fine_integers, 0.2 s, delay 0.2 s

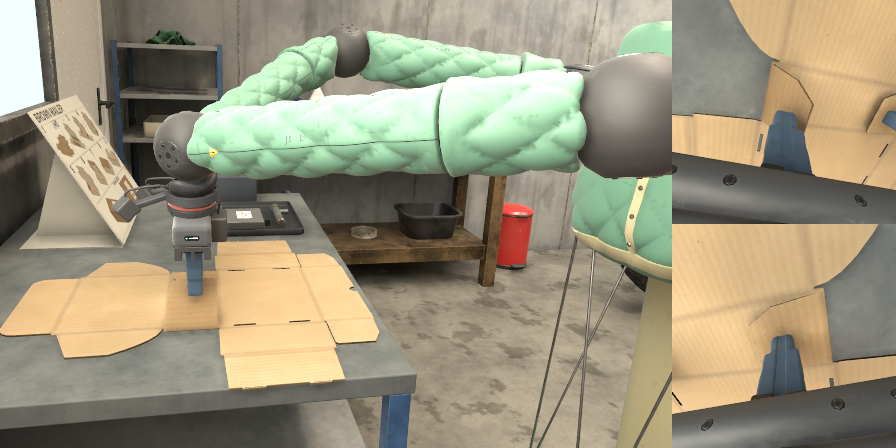R 945 -117 881, 2 14 -99, -10 -98 -14, 0. L 963 59 924, -2 -18 -98, -11 -98 18, 0. Base. Camera 1026 854 1248, -31 -91 -28, -95 31 4
94514,-11663,88086,-29965,1585,-118,0,96253,5864,92394,29545,-1639,-144,0,0,0,0

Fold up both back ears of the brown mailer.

94495,-11683,87512,-29973,1582,-96,1,96001,3213,88399,29939,-1671,-50,1,-8,13,1
